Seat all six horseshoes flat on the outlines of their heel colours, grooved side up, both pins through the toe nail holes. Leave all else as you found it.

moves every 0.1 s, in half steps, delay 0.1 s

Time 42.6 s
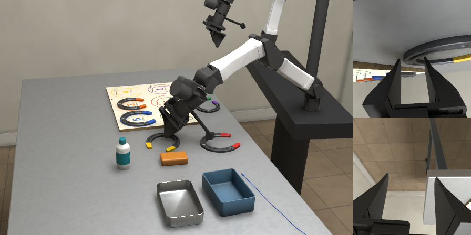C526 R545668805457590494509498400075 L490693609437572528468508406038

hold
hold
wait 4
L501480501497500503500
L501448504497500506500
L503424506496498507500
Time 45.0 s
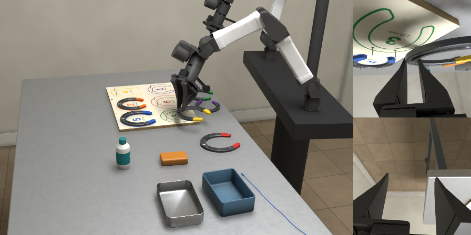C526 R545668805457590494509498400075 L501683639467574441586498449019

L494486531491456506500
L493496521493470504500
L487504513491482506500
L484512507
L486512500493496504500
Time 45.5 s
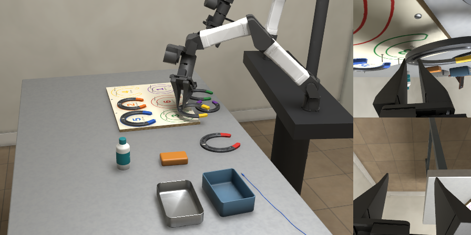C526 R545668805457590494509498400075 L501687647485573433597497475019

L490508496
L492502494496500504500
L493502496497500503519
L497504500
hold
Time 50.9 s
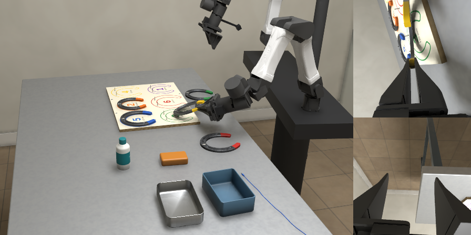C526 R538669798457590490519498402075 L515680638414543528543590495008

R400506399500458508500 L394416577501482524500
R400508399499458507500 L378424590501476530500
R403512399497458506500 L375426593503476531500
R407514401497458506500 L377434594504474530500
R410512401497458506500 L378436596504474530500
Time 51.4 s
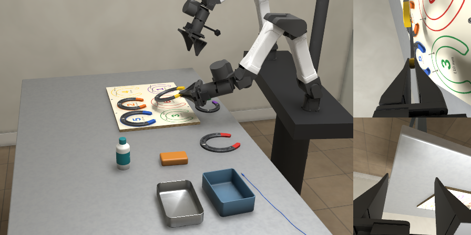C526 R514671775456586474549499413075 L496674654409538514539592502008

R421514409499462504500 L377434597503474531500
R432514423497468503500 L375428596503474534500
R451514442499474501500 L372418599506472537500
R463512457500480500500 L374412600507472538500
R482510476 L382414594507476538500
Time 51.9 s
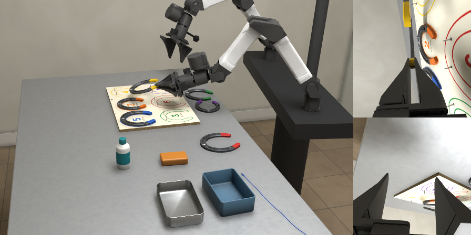C526 R496673756460583460571501430075 L471676675406534492533594509008

L398420585507480538500
R501506496500498497500 L425434566508486534500
L450442544
L469436525
L476422510510498530500
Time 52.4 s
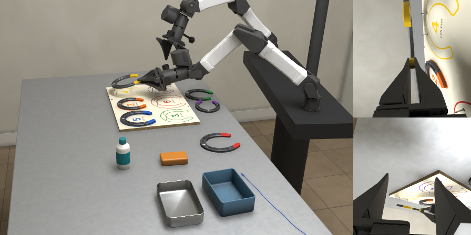C526 R493673753462583459574501433075 L454679691406528478526596511008

hold
hold
L479404499513496533500
L480408497513494533500
L482412496
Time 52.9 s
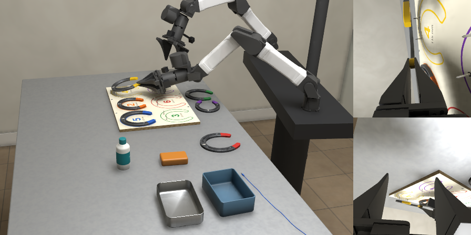C526 R493673753462583459574501433075 L454682692407529479527596511008

L482414496
L483424500
L482432499
L482436499
L480432503
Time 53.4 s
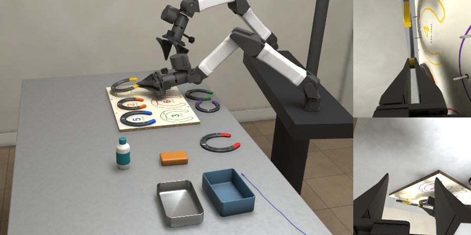C526 R493673753462583459574501433075 L453683692406527478525596512008

L480432500
L483430500
hold
hold
L492414500510498524500
L496398501510500524500
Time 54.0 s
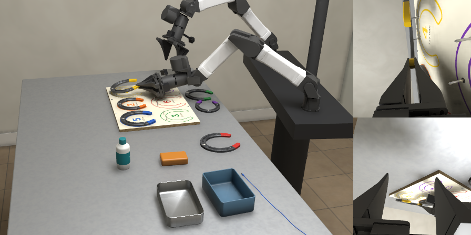C526 R493673753462583459574501433075 L453684692406525478523597512008

L496398499
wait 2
L483408503
L483416503
L483424506
L482430507
L480434503
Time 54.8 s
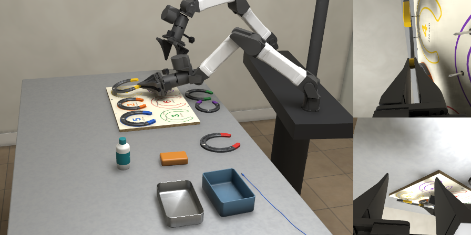C526 R493673753462583459574501433075 L454683692406527478524596512008

L480432503
hold
L483430503510500524500
hold
hold
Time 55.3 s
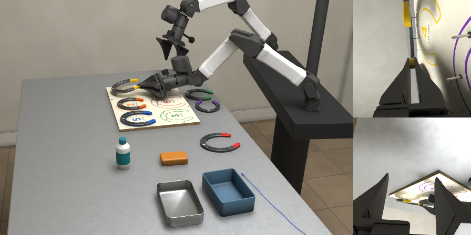C526 R493673753462583459574501433075 L454684692406525478523597512008

L486408506
L487390504510500524500
L489390503
hold
L484400504
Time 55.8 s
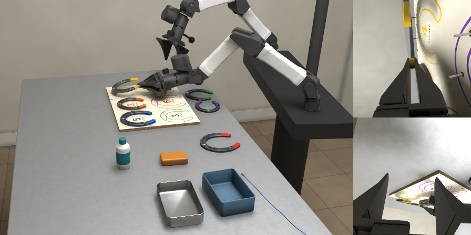C526 R493673753462583459574501433075 L454683692406527479525596512008

L483408506
L482416504
L482426504
L480430503
L479434504510500527500
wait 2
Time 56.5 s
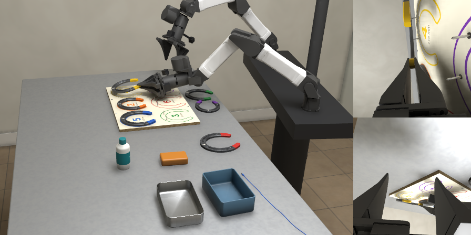C526 R493673753462583459574501433075 L454684692406525479523596512008

hold
L484432499508498523500
L483442494506496520500
L487454496506496517500
L490464496504496513500
L489464494
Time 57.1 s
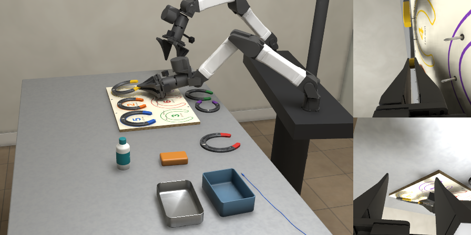C526 R493673753462583459574501433075 L454686692406526478524596511008

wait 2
L492468494507496507510
L492472494507496501507
L493480496507496490500
L494478497507496484503
L494476497509498480500
L494476497510498479504
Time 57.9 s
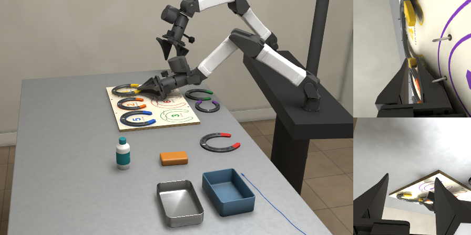C526 R493673753462583459574501433075 L454689692410537478535593514018

L497482500509500475500
L501490501509500472500
L503494503507500473500
L503496506507500479500
L500502503506500483500
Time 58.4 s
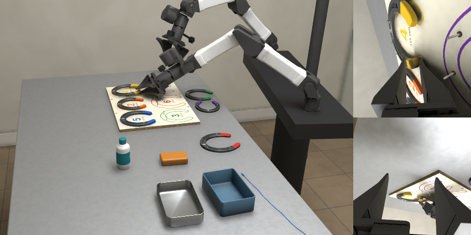C526 R493673753462583459574501433075 L455690692421558480555581519022

L500504503506500486500
L507506504504502490500
L516502507
L524506507
L528508503
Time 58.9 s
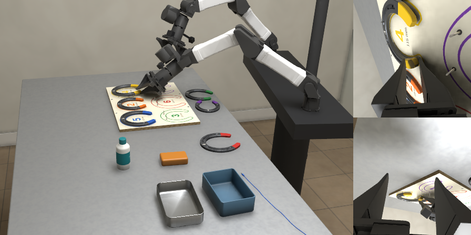C526 R493673753462583459574501433075 L456689693426565482562576521022

L528504506500500494500
L527500507
L520500506
hold
hold
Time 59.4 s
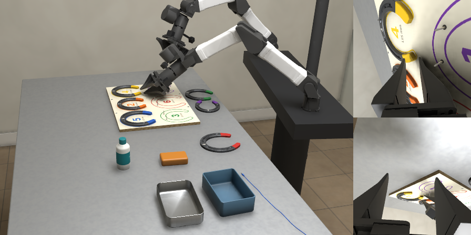C526 R493673753462583459574501433075 L460689693427566482562575521022

R528500514500506497500 L510468501497502494500
R555496533503516494500 L520442497494508489513
R589488553504524493500 L557438492485520473500
R600478570504530496500 L595452485475532457500
R607478571501534496500 L620468474463534446500
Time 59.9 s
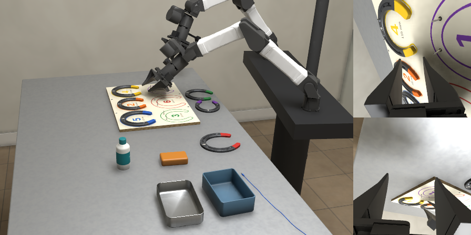C526 R501674759462585464568499427075 L465685692433572483570570514035

R606484575503536494500 L629480465456532445500
R603490575503536492500 L629488459453528448500
R603492575503536492500 L627488461449524452500
R600494572501534493500 L625486469446522457500
R596494568501532493500 L622488475445518464500
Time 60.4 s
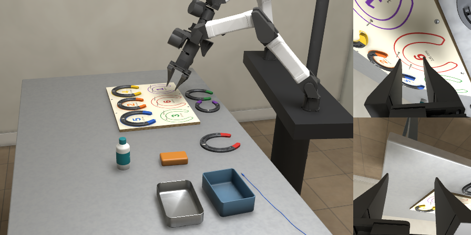C526 R526670776459588477545498411075 L494681685462587468592531476035

R585496560501528493500 L612498473449514472500
R568496548500522494500 L598506473456510479500
R541500530500514497500 L568520480472504489500
L542526489486502494500
L521520496
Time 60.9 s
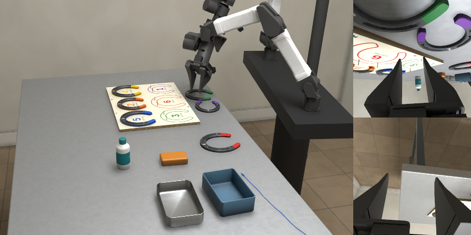C526 R543668788459590486527497404075 L517683679475577441592499461035

R503500503 L510506499
hold
hold
L499510496
L497526492
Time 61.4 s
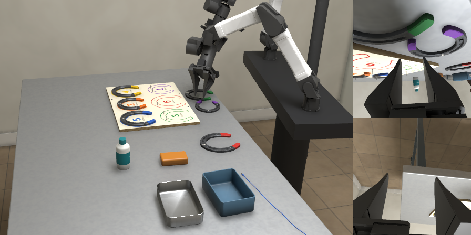C526 R544668788459590486527497404075 L520686679476576439592497460035

L497534492
L497534492
L497530492
L500526494
L501518496
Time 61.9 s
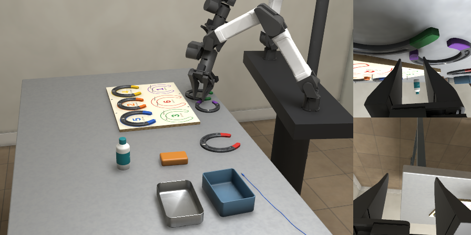C526 R544668788459590486527497404075 L519692678475576440592499460035

hold
L503508494499500499465
hold
L503510497
hold
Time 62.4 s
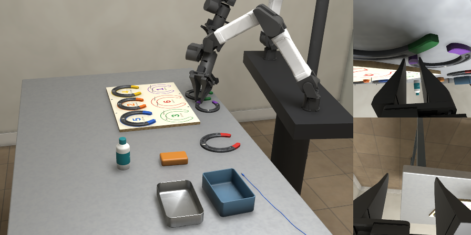C526 R544668788459590486526497404075 L520693677475576439592498460014

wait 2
L499478496497500500500
L494448500496504501500
L473426518497524503500
L446416542499548507500
L422424566500570511500
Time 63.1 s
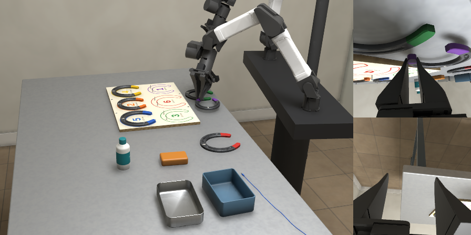C526 R544668788459590486526497404075 L519689678474576440590496456014

L411444580501582513500
L408458589501590513500
L408462592501592513500
L405464592503590511500
L404472590503586511500
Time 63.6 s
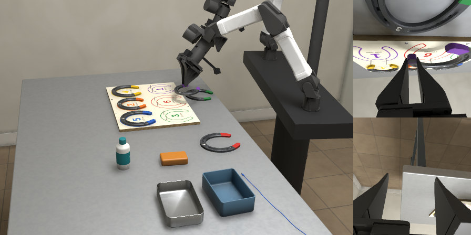C526 R544668788459590486526497404075 L503682697442577472544500410014

L412478587504578510500
L425482575504566510500
L439486555503546511500
L450490535501526513500
R503500503 L463484517501510513500
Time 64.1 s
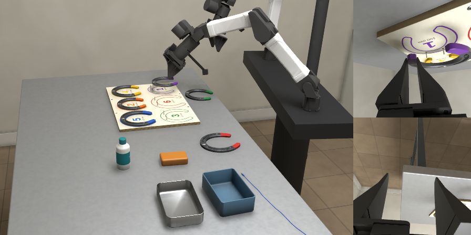C526 R544668788459590486526497404075 L488683715438577511488505401014

hold
hold
hold
L477472500
L477476500501500516500
L479482501
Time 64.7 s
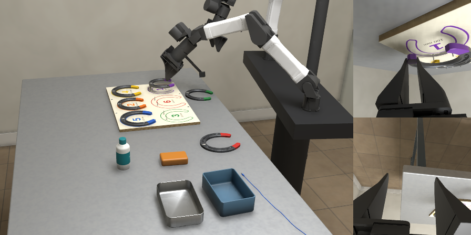C526 R544668788459590486527497404075 L486685717438577514484505401014

L482484499
L484482499
L489488500
L490490496
L490490496
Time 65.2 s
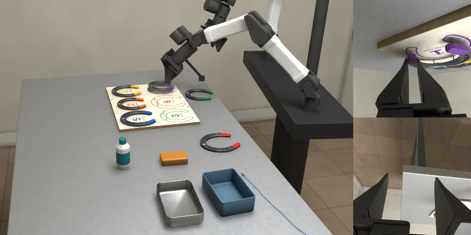C526 R544668788459590486526497404075 L485688718436575514483505401014

L493488496
L497484497
hold
hold
hold
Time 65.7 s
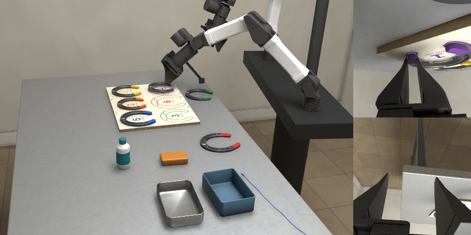C526 R544668788459590486526497404075 L485690717434574515483505402014

L487476501500500503500
L482474504503500500500
L487484504501502499500
L494496503500502497518
L494494503500500500500
L494492500
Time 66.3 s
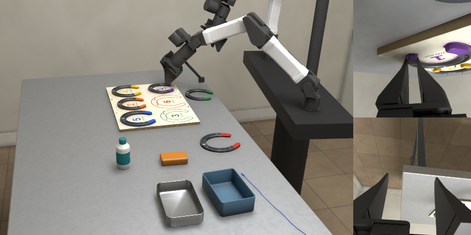C526 R544668788459590486526497404075 L486691717439577515483506402019

hold
hold
hold
L513484493500498497500
L528468483499494493505
L560464463496486484500
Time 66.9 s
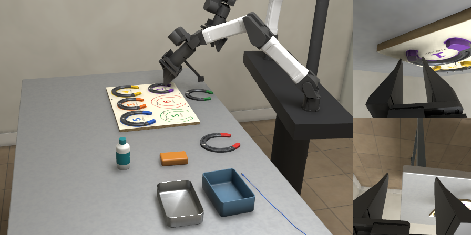C526 R544668788459590486526497404075 L485689717438577515484506402032

L582472444494478477500
L598482425496472470500
L599488418497472469500
L599490418497472469500
L601492423497472469500
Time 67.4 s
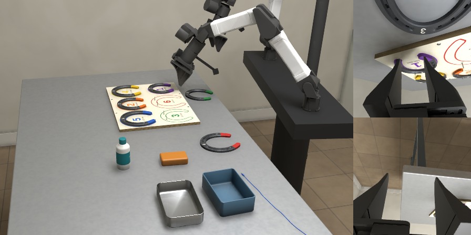C526 R544668788459590486526497404075 L503684704452588504500504400037

L595494431500476472500
L582500441500480477500
L561506456501486484500
L541512470501492490500
L523510483
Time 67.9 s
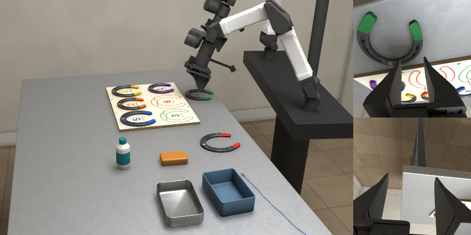C526 R544668788459590486526497404075 L523685689471595496518502402037

hold
L503498497500498500500
hold
hold
L501510499
L501526499
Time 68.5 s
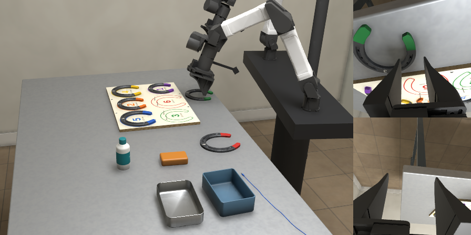C526 R544668788459590486526497404075 L526687688473596496520501402037

L500534497
L500536500
L501532499
L503526497
L503518497
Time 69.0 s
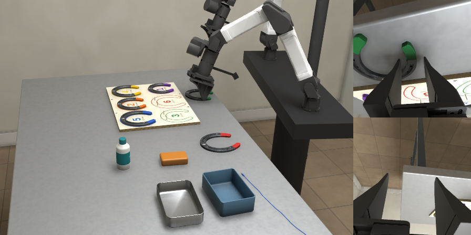C526 R544668788459590486526497404075 L526693688472596496520502402037

hold
L501510499501500499463
L501510499
hold
L503510497499498499500
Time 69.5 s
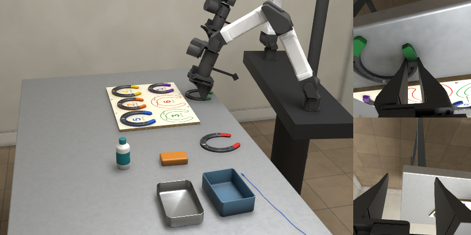C526 R544668788459590486526497404075 L525693688472596497519502402017

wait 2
L497480497500500500500
L490448496501498504500
L475422474501492507500
L455408446504486513500
L438418412504478518500
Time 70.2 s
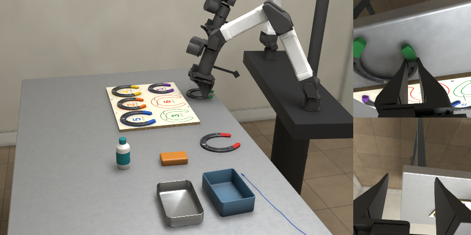C526 R544668788459590486526497404075 L527690686476597495521501402017

L432440389504474518500
L433456378501470516500
L434470377501472513500
L437482377501472510500
L442488380501472507500
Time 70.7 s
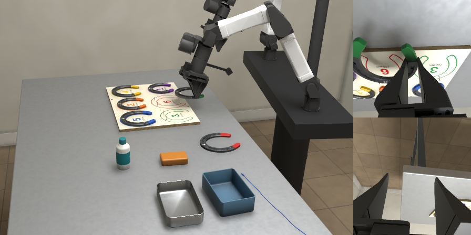C526 R544668788459590486527497404075 L516681661473596490540502409017

L451490394501476507500
L455490409501482510500
L462494433501488510500
L465496456
L472492477501496510500
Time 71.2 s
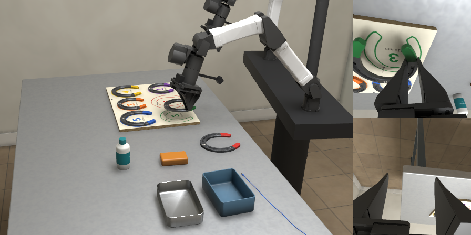C526 R544668788459590486526497404075 L508683638476596486556502417017

L477486491
hold
hold
L475486506503502511500
L473490507504502513500
L473494504504502513500
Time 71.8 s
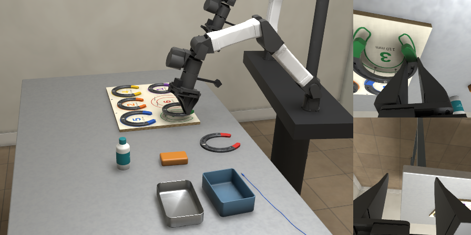C526 R544668788459590486526497404075 L507685636476596487557502418017

L476494501
L480498503
L483500506
L486504503
L484502501
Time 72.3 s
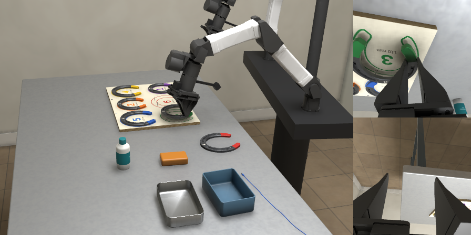C526 R544668788459590486526497404075 L506688636475596488556504417017

L484496501
hold
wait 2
L479488501499500510500
L477494500497500508500
L484500499497500506500
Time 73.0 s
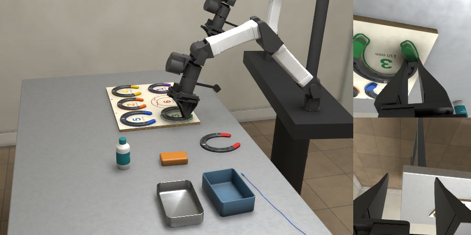C526 R544668788459590486526497404075 L506690636475596487556504417017

L489502500499500501517
L490500501
hold
hold
hold
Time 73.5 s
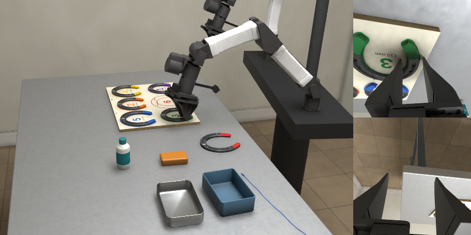C526 R544668788459590486526497404075 L505690636474596486556503417034

hold
L511484497
L523464489500498500505
L541460470499496501500
L555470445497492503500
L574484421497488503500
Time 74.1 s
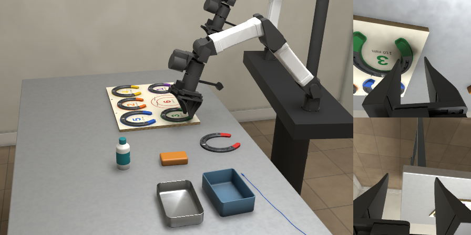C526 R544668788459590486526497404075 L510686632474595485558502418039

L581490408499486504500
L588496401499486504500
L589494403497486506500
L591494404497486503500
L588494410497488503500
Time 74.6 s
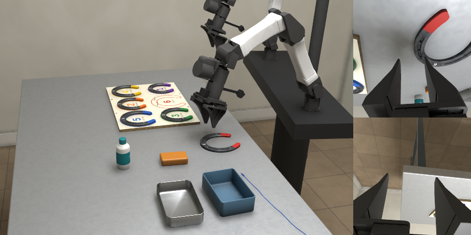C526 R544668788459590486526497404075 L529685610473594479567503426039

L578498417497490503500
L570502428499490501500
L553508442499492501500
L538512459
L523510477
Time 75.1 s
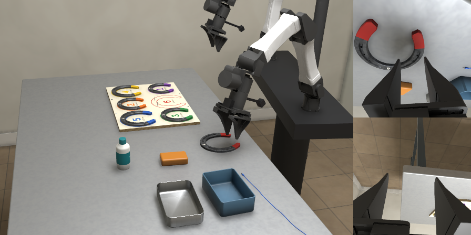C526 R544668788459590486526497404075 L545686593474593475573502432039

hold
hold
hold
L499514499
L496530499
L496538501
